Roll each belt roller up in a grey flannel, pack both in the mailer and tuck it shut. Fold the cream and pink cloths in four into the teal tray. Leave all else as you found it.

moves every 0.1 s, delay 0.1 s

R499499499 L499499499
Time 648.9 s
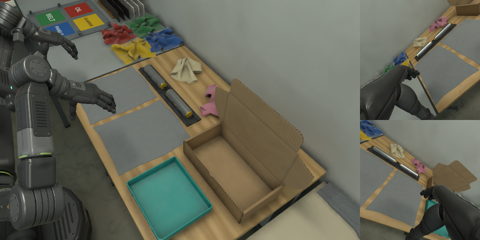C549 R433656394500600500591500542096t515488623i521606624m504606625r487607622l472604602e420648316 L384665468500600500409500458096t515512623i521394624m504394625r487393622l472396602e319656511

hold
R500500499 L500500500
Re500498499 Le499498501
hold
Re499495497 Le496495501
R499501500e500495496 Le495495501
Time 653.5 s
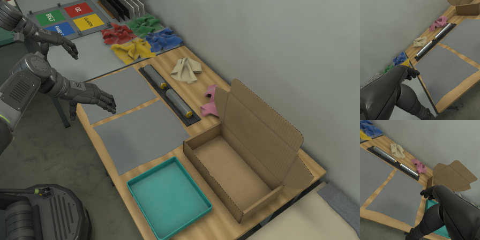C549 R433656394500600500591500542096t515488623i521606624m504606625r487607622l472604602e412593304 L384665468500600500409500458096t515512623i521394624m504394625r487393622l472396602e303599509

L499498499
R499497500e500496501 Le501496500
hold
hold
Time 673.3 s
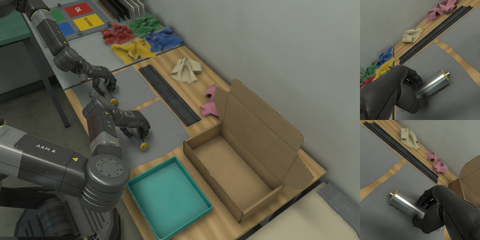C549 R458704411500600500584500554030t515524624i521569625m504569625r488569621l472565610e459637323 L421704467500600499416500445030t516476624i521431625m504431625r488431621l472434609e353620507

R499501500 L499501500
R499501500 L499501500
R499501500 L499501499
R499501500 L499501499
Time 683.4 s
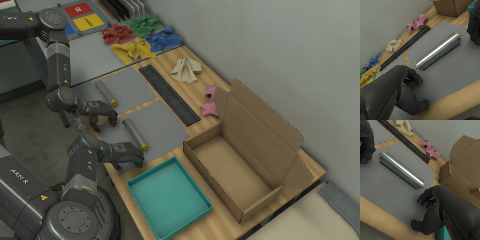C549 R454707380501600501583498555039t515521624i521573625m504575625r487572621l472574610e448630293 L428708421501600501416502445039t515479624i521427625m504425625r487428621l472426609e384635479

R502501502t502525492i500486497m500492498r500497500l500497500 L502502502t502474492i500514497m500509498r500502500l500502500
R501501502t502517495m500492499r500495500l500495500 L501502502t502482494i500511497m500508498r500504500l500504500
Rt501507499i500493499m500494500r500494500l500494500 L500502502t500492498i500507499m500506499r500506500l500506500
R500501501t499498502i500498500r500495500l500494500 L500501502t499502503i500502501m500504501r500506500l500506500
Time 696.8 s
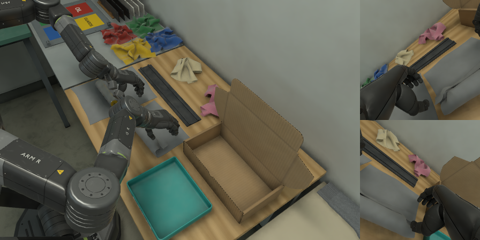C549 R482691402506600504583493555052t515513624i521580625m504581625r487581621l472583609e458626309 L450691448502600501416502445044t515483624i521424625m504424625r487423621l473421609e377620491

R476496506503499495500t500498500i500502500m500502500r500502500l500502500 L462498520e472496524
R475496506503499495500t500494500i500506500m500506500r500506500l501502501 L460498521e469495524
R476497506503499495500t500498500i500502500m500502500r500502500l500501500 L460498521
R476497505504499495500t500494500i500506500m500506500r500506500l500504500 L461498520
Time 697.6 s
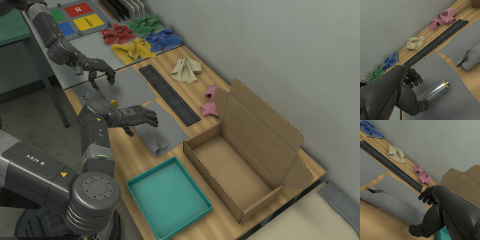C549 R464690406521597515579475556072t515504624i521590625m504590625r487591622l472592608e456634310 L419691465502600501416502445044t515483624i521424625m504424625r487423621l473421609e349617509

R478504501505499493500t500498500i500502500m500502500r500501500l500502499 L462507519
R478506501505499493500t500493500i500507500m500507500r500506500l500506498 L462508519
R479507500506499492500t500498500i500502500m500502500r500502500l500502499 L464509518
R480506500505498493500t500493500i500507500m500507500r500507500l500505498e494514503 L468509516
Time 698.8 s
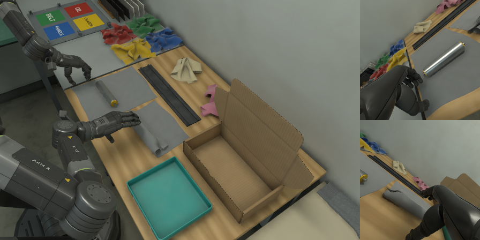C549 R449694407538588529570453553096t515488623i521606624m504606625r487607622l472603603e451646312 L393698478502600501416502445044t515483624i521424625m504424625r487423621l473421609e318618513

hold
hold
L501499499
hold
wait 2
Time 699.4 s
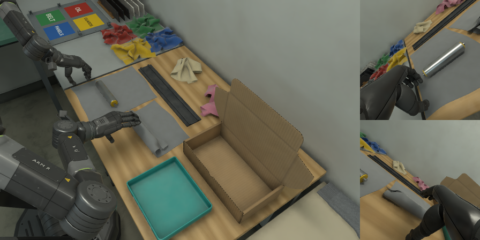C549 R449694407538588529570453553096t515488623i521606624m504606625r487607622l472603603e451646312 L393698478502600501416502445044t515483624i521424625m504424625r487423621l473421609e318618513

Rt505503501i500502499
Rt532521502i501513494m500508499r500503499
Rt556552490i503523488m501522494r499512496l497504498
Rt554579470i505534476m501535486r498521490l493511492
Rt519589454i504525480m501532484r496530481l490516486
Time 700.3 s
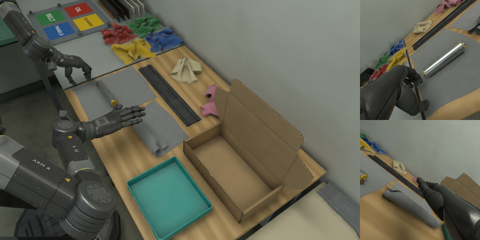C549 R449694407538588529570453553028t559602575i526638603m504652603r483640602l461622587e451646312 L393698478502600501416502445044t515483624i521424625m504424625r487423621l473421609e318618513

R500502499t497501501
R500507499500500499500t498501500i501504496
R501513500501500498500t500500499l499500500
R501518501502500498500t501500499
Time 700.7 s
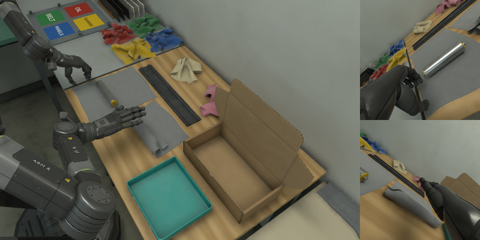C549 R449697407539587529570451553029t556604575i527641600m504653602r482644598l461621588e450648312 L393698478502600501416502445044t515483624i521424625m504424625r487423621l473421609e318618513

R501521501502500498500t499500500i500503496l500500499
R500522500502500497500l500501498e495510505
R500522500502500497500l500502497
R501521500502500497500i500504495
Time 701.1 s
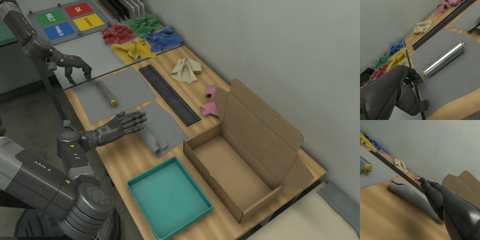C549 R450706408542585532568447551029t555604575i526641600m504653602r482644598l461620589e448652314 L393698478502600501416502445044t515483624i521424625m504424625r487423621l473421609e318618513

R501517501502500498500
R501513501502500498500
R500508500
hold
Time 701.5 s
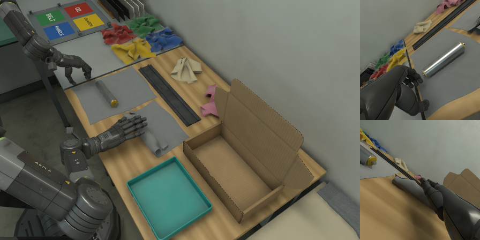C549 R450712408544583534566444550030t555604575i527644596m504653602r482644598l461620588e446655315 L393698478502600501416502445044t515483624i521424625m504424625r487423621l473421609e318618513

R500500499
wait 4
R501500499
hold
hold
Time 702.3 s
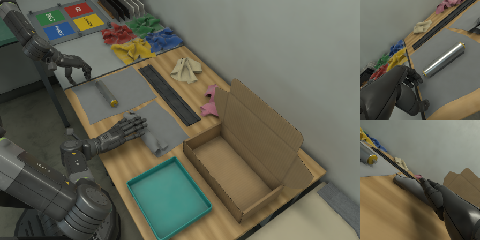C549 R450713408544583534566444550030t555604575i527645596m504653602r482644598l461621588e446655314 L393698478502600501416502445044t515483624i521424625m504424625r487423621l473421609e318618513

hold
R500500500
R500502500
R500503500
R500504500
R500504500
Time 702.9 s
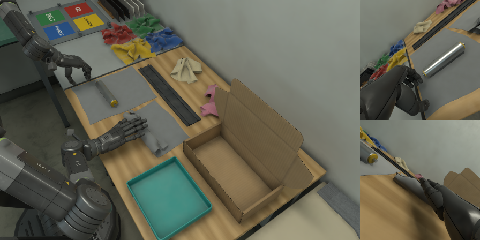C549 R451714408545583533566444550030t555604575i527645596m504653602r482644598l461621588e446656315 L393698478502600501416502445044t515483624i521424625m504424625r487423621l473421609e318618513

R500504500
R500504500
R500504500
R499503500
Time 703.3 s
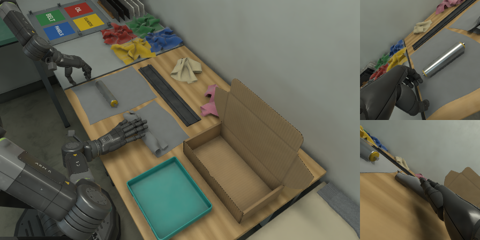C549 R451716408545583533566444550030t555604575i527645596m504653602r482644598l461621588e445657315 L393698478502600501416502445044t515483624i521424625m504424625r487423621l473421609e318618513

R499503500
R500504499e501500504
R500504499
R500503500
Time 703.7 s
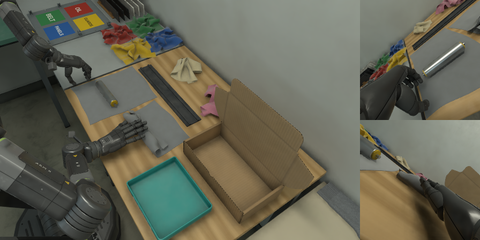C549 R450718408545583533566444550030t555604575i527645596m504653602r482644598l461621588e445657316 L393698478502600501416502445044t515483624i521424625m504424625r487423621l473421609e318618513

hold
hold
hold
R500499500499500501500
R500499499498500502500
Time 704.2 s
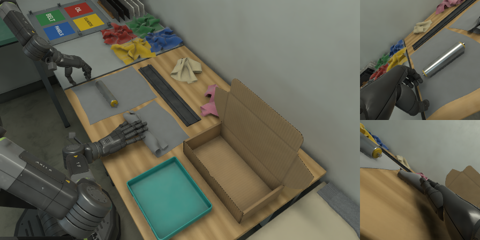C549 R450718408544583533566445550030t555604575i527645596m504653602r482644598l461621588e445657316 L393698478502600501416502445044t515483624i521424625m504424625r487423621l473421609e318618513

R500498499498500503500
R499498499498500504500
R499499499498500503500
R500501499
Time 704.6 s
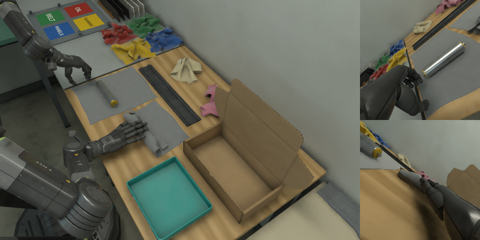C549 R450718408541586531569449552031t555604575i526645596m504653602r482645597l460622587e446656316 L393698478502600501416502445044t515483624i521424625m504424625r487423621l473421609e318618513

Rl500500499
Ri501501499l500501498
hold
Ri501500499l499501497
Rl499501497
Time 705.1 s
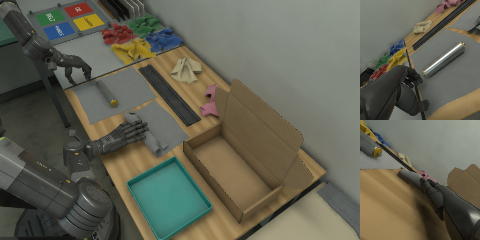C549 R450718408541586530569449552031t555604575i527646594m504653602r482645597l461621588e446656316 L393698478502600501416502445044t515483624i521424625m504424625r487423621l473421609e318618513

Ri500499501l499501496
Ri499498502r501499502l499502495
Rl499503494
Rr501498503l500501499
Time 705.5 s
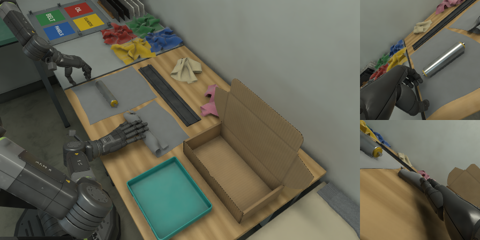C549 R450718408541586530569449552031t555604575i527645595m504653602r482646596l460622584e446656316 L393698478502600501416502445044t515483624i521424625m504424625r487423621l473421609e318618513

Ri500498502r500497503l500501501
Ri500498503
R501501500l500499502
R502501501
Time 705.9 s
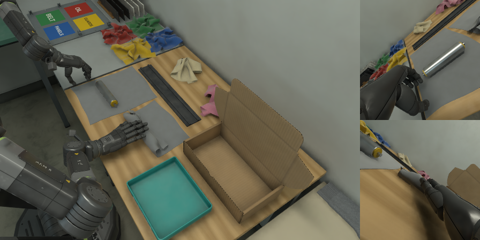C549 R450718408541586531569449552030t555604575i527644596m504653602r483645597l460624584e446656316 L393698478502600501416502445044t515483624i521424625m504424625r487423621l473421609e318618513

R504501502l500499500
R505501503r500498502l500499500
R505501504i500498503
R506501504
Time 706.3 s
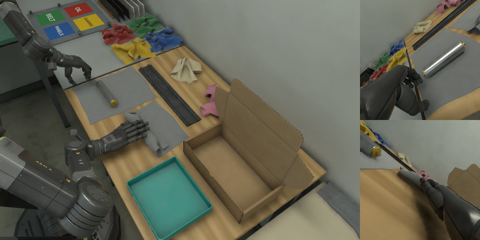C549 R451718409541586531569449552030t555604575i527644596m504653602r483645598l460623584e446656317 L393698478502600501416502445044t515483624i521424625m504424625r487423621l473421609e318618513

R507501504
R507501505i500499501l501499502
R507501505
R508501505
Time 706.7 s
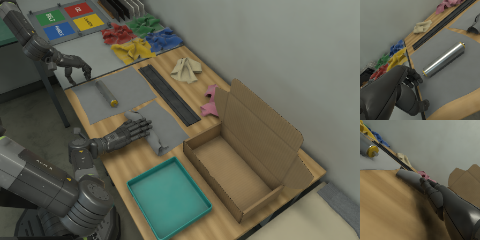C549 R454718411541586531568449552030t555604575i527644596m504653602r483644598l460624584e447656318 L393698478502600501416502445044t515483624i521424625m504424625r487423621l473421609e318618513

R508501505r500501499
R509501506i499499500l500498503
R509501506i499500499
R509501506i500500499
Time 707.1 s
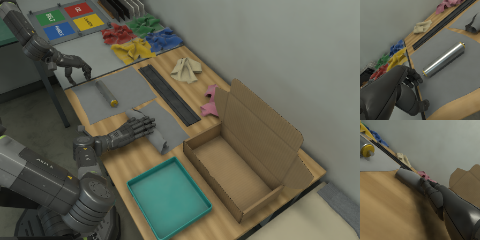C549 R458718414541586531569449552030t555604575i527643598m504653602r483644598l460623585e447655319 L393698478502600501416502445044t515483624i521424625m504424625r487423621l473421609e318618513

R509501506i500500498l500499501
R510501507i500500497
R510501507i500501496
R510501507i501503495l500499501
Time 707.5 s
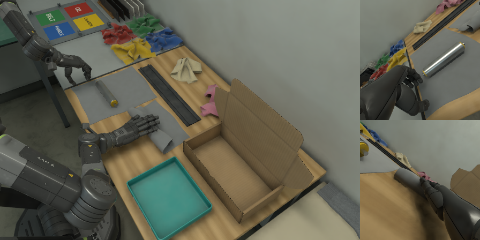C549 R461718417541586531569449552029t555604573i526643598m504653602r483644598l460623586e448655321 L393698478502600501416502445044t515483624i521424625m504424625r487423621l473421609e318618513

R510501507t501499501i500501500
R511501507t499500502i500500502l500499500
R510501506l500501499
R510501506t501498503
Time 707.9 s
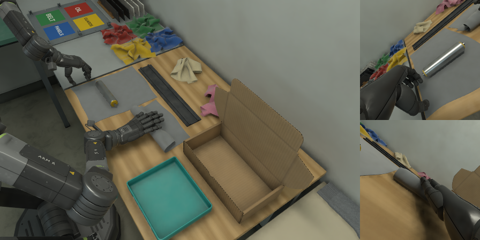C549 R465717420540586531569449552029t555605573i527644596m504653602r483644598l460621587e449655323 L393698478502600501416502445044t515483624i521424625m504424625r487423621l473421609e318618513

R510502506
R510501505t501498503
R509502505t501498504
R509502506
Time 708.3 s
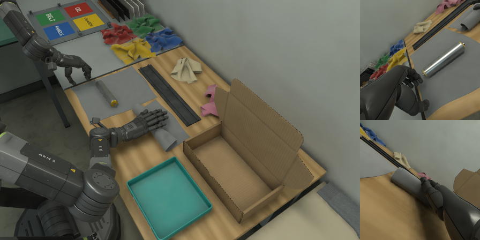C549 R469717422540586531569449552029t556605573i527644597m504653602r483644598l460623585e450654325 L393698478502600501416502445044t515483624i521424625m504424625r487423621l473421609e318618513

R508502505t500498504
R508502504
R507502504
R507503504t500498504
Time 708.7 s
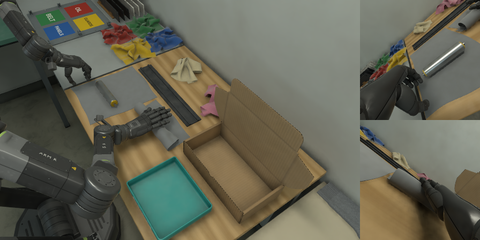C549 R472716425540586531569449552030t556604574i527644597m504653602r483644598l460623585e450654327 L393698478502600501416502445044t515483624i521424625m504424625r487423621l473421609e318618513

R507502503t502497503
R506502503
R506503502t501498503
R505502502t500499502
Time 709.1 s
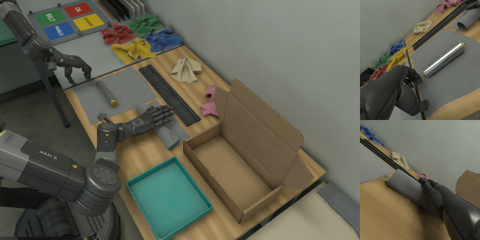C549 R474716427540586531569449552031t557603575i527644597m504653602r483644598l460623585e450654328 L393698478502600501416502445044t515483624i521424625m504424625r487423621l473421609e318618513

R504502501t501499501
R503502501t501498502
Rt500499501
hold
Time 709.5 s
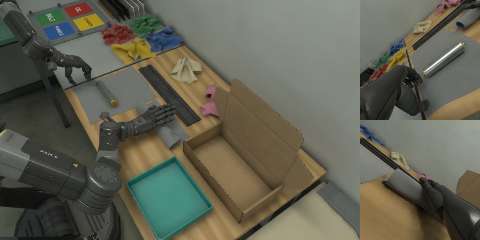C549 R476716428540586531569449552030t555603576i527644597m504653602r483644598l460623585e451654328 L393698478502600501416502445044t515483624i521424625m504424625r487423621l473421609e318618513

Rt501499500
Rt502499500
hold
R500501500
R501501501t502499500
R503501502
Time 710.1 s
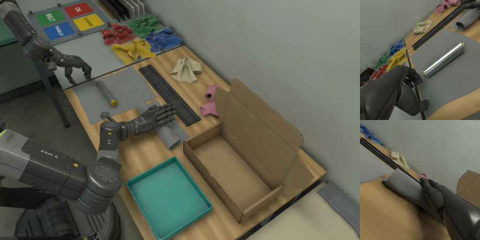C549 R476716428540586531569450552030t555603575i527644597m504653602r483644598l460623585e451654329 L393698478502600501416502445044t515483624i521424625m504424625r487423621l473421609e318618513

R504501503t502500500
R505501503
R505501503
R506500504
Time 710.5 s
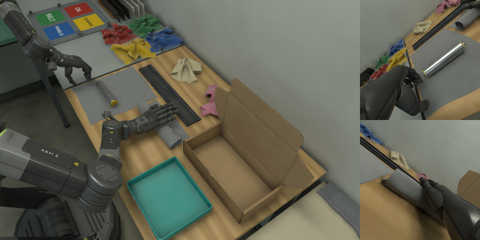C549 R478716429540586531569450552030t557603574i527644597m504653602r483644598l460623585e451654330 L393698478502600501416502445044t515483624i521424625m504424625r487423621l473421609e318618513

R507500504t499500501
R508500505
R508500505t499500501
R508500505t501499501
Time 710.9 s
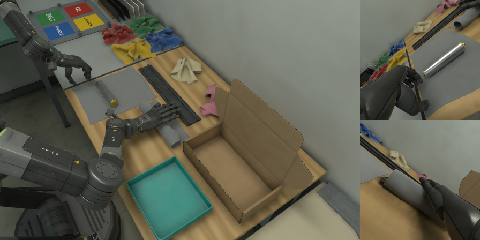C549 R481716431540587530569450552030t557604574i527644597m504653602r483644598l460623585e451654332 L393698478502600501416502445044t515483624i521424625m504424625r487423621l473421609e318618513

R509500505
R509500506t501499500
R509500506
R509501506t498501500
